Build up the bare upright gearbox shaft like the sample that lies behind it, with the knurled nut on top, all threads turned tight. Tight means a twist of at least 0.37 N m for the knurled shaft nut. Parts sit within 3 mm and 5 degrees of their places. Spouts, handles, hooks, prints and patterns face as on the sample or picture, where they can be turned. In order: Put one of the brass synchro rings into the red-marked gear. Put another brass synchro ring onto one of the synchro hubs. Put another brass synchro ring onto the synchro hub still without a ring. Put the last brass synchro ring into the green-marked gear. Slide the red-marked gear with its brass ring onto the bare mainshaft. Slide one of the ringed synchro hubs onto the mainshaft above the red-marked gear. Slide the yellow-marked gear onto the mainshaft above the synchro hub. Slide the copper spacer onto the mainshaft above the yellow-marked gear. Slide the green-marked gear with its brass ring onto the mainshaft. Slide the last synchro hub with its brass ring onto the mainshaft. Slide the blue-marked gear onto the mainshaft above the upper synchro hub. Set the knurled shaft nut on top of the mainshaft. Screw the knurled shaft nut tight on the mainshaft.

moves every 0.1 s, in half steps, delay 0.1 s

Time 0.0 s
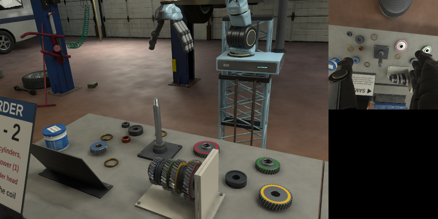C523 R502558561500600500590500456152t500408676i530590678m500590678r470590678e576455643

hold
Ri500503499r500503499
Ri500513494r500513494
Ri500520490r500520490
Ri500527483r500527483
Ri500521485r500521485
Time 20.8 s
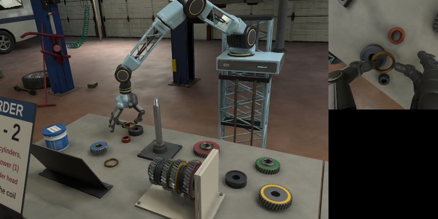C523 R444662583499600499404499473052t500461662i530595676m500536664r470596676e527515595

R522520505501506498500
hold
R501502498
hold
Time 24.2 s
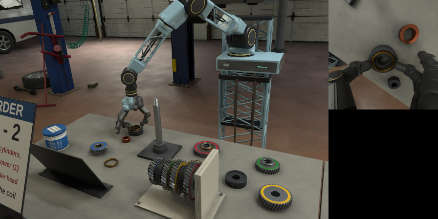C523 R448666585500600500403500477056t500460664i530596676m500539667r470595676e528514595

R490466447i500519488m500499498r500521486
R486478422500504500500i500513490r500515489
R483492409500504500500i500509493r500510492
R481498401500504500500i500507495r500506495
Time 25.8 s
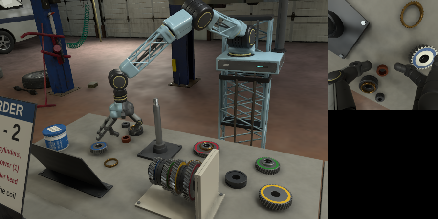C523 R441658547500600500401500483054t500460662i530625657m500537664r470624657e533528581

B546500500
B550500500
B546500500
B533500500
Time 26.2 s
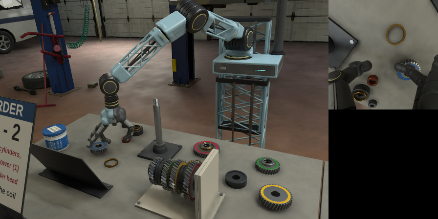C523 R433659530500600500401500483054t500460662i530624657m500537664r470624657e526528567

B516500500
hold
hold
hold
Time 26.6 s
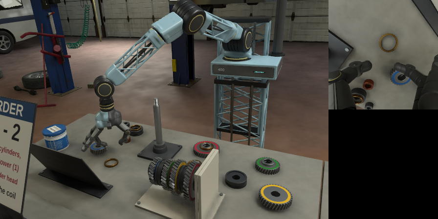C523 R430658525500600500401500483054t500460662i530624657m500537664r470624657e522529559

hold
hold
hold
R499504490
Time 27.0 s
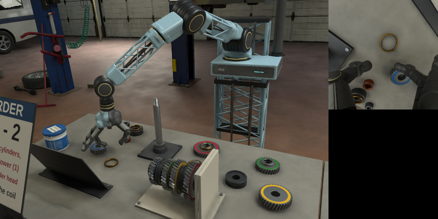C523 R430658525500600500401500483054t500460662i530624657m500537664r470624657e522528559

R496510478
R494520460500502500500
R491528450500504500500
R490540451
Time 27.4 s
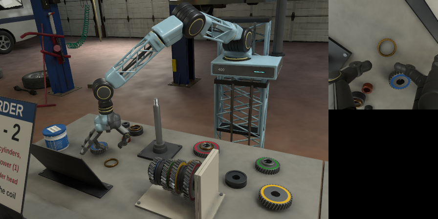C523 R429661519500600500401500484054t500460662i530624657m500537664r470624657e521532558

R492546464
R497542480
R498530492
R501514498
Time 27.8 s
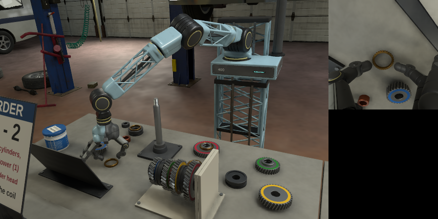C523 R428670513500600501401500485054t500460662i530624657m500537664r470624657e519543556

R500504500
hold
hold
R500500504
R498500508
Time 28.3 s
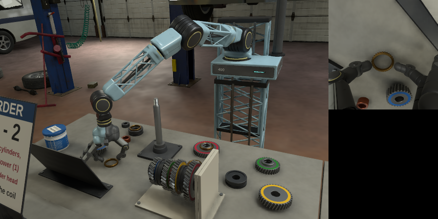C523 R427671513500600500401500485054t500460662i530624657m500537664r470624657e518544556

R498502508
R500506504
R500512500
R501514498
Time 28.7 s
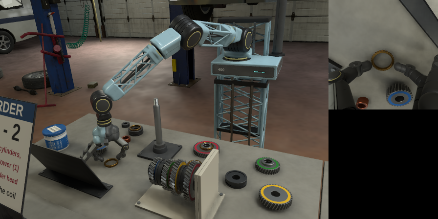C523 R427672514500600500401500485054t500460662i530624657m500537664r470624657e518544556

R500512500
R500508500
R500504500
hold
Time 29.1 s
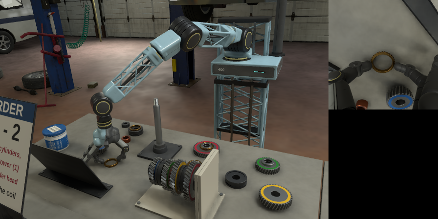C523 R427674514500600500401500485053t500460662i530624657m500537664r470624657e517546556

Rm500498497
Rm500495496
hold
Rt500502500m500499500
Rt500504499i500498502m500495500r500497503
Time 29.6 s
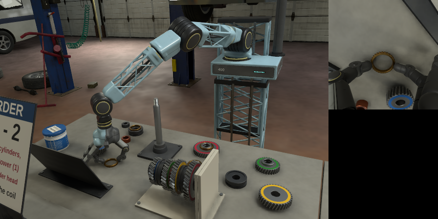C523 R427674514500600500401500485052t500460662i530624657m500535662r470624657e517546556

Ri500495504r500493506
Ri500494505m500494498
Rt500504499i500495504
Rt500503499i500494505r500496503
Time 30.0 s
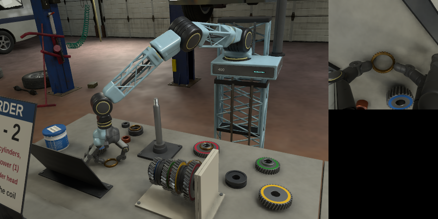C523 R427674514500600500401500485051t500461661i530620661m500536663r470619662e517546556

R500500500i500494504r500495503
R500496500
R500482500r500496503
R502466501t500504499i500496503m500493498r500496503
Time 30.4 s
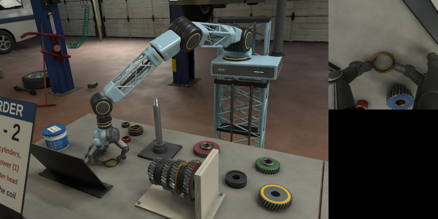C523 R427674514500600500401500485051t500461661i530613666m500536662r470613666e517546556

R509440509t500505498i500494504m500492497r500494504
R519420519500498500500t500506498i500493505r500494504e530426503
R534404534500494500500i500494504m500491497r500494503
R548406546501492498500t500507497i500494503m500490496r500494503
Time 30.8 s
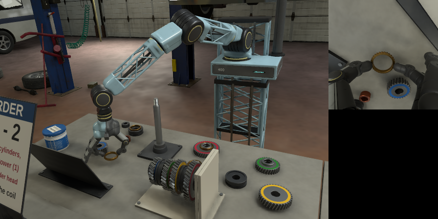C523 R429663516500600500401500484051t500461661i530608670m500535662r470608670e521536557

R555408555501490498500m500489496r500494503
R556408556501490498500i500496502r500493503
R556408556503490499500i500494503r500494503
R556408556503490499500
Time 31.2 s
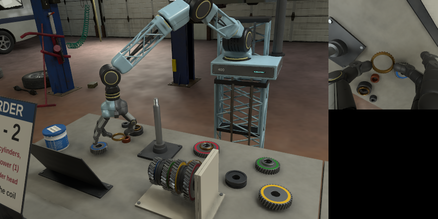C523 R439644526500600499403500478051t500461661i530601673m500535662r470600674e530513561

R556410556503490499500e555408537
R555410557501488498500i500497501r500498501e558412540
R556410556501488498500
R557410554501490498500
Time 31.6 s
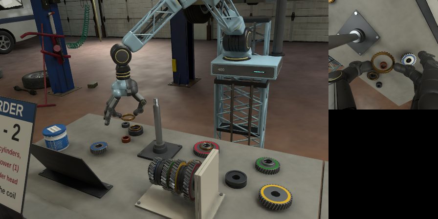C523 R451626537499600499405499470051t500461661i530596676m500535662r470596675e542493569

R562412549503488499500
R569416544504484497500
R582424533504480497500
R593434521501476498500
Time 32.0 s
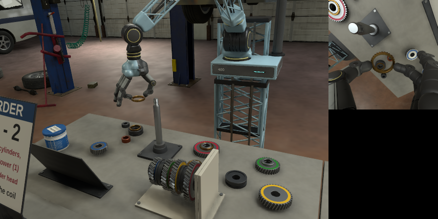C523 R464609547499600499408499462051t500461661i530594676m500535662r470595676e555476581

R605448507501472498500
R610460494501468498500
R613476480503466499500
R615488469503466499500
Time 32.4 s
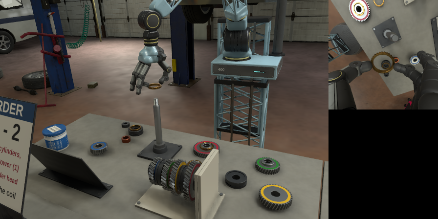C523 R484597549499600499417499445051t500461661i530594676m500535662r470595676e569464595

R615496464503466499500
R614498462501466498500
R611500462501466498500
R611500462501466498500e540488519
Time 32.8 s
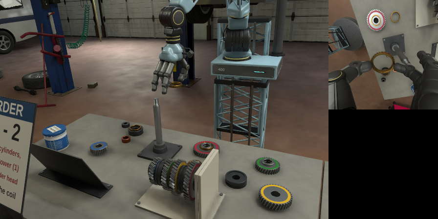C523 R507596543499600500432499426051t500461661i530594676m500535662r470595676e579458602

R611504458501466498500e537492511
R610510453499466497500e531496505
R602522446499466497500
R591534440501470498500
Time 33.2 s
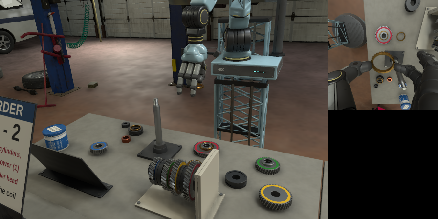C523 R530597535499600500452500412051t500461661i530594676m500535662r470595676e587456605

R578550431500472500500
R566562424500476500500
R546574423498480499500
R531580421499484497500
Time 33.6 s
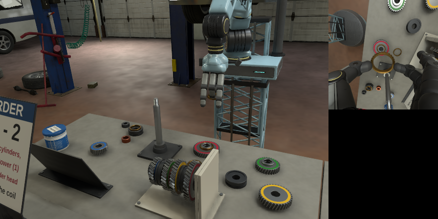C523 R547606521499600501471500404051t500461661i530594676m500535662r470595676e591460595

R520586422498488499500
R513586421498490499500
R511586422498490499500
R509586421498490499500e492570414
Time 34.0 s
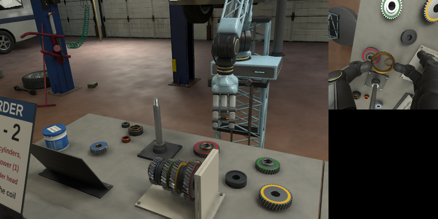C523 R553623505500600501481501402051t500461661i530594676m500535662r470595676e590471577

R512588420497490501500e496574416
R512588420497488501500e495576422
R509588421497488501500e492580427
R508588422497490501500e492584432
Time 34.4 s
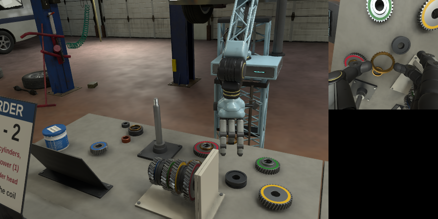C523 R556641489500600501489501401051t500461661i530594676m500535662r470595676e589487559

R508584427497492501500e493582437
R508578434498492499500e493576446
R504562454498494499500
R499546477
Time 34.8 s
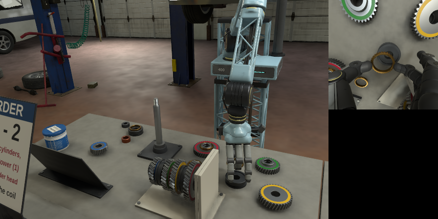C523 R558658474500600501496501400051t500461661i530594676m500535662r470595676e588504546

R497522494496500500500
hold
hold
hold
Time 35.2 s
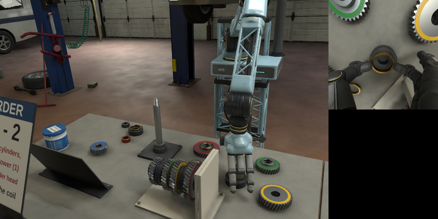C523 R558664471500600500497500400051t500461661i530594676m500535662r470595676e586509542

hold
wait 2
R498498499
hold
hold
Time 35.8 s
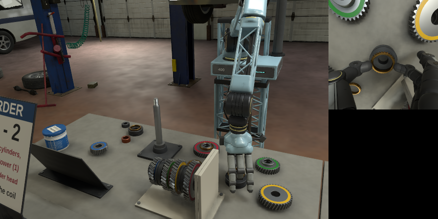C523 R558664471500600500497500400051t500461661i530594676m500535662r470595676e586509543

hold
R500502500
R500506500
R501508498
R501510498
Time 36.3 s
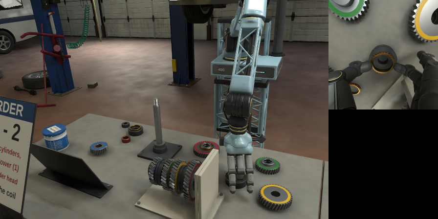C523 R558665471500600500497500400051t500461661i530594676m500535662r470595676e586509542

R502510501
R501510503
R499508502
R500510500
